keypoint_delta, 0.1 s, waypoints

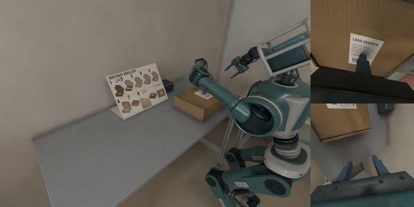R 534 409 1089, -39 80 46, -52 -61 60, 58. L 341 516 997, 20 95 -25, 76 1 65, 0. Base. Camera 624, -1 52 86, 100 2 0

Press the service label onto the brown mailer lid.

R501501499498499503499497502 L487494515502500503495500497 B500500500
